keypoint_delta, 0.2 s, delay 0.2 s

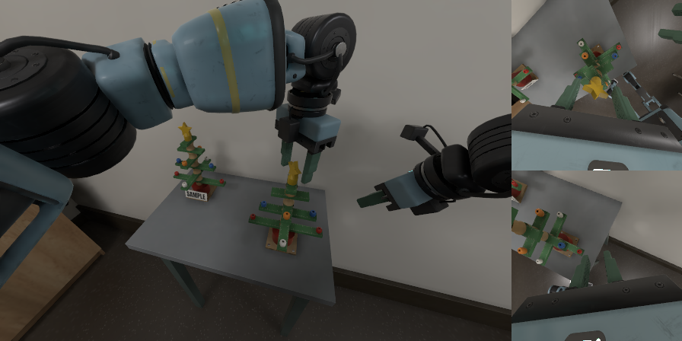R 252 284 256, -20 87 46, 92 0 39, 26. L 85 221 289, 0 100 -1, 49 -1 -87, 58. Base. Head 0 38. Camera 1299, 0 62 79, 100 0 0

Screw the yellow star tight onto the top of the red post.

R500500500 L499500500499500560502499440 B500500500
